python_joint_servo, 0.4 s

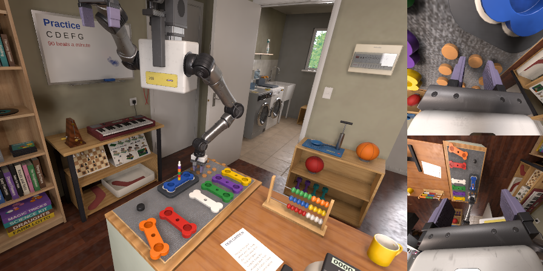R joints 124 -19 -108 21 -50 110 -138, 569 100 818, 0 0 -100, 0 -100 0, 94. L joints -44 24 -21 109 2 -60 28, 53 245 43, 0 0 -100, -5 -100 0, 37. Torso joints 719. Base. Camera 1116 670 763, -86 -33 -39, -38 92 6
right.servo_j([2.168, -0.337, -1.893, 0.366, -0.881, 1.916, -2.409])
right.gripper.move(0.094)
left.servo_j([-0.761, 0.423, -0.363, 1.897, 0.036, -1.046, 0.486])
left.gripper.move(0.037)
torso.move(0.719)
base.move(0.000, 0.000, 0.000)

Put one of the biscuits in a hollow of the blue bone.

left.servo_j([-0.737, 0.409, -0.371, 1.835, 0.034, -1.011, 0.480])
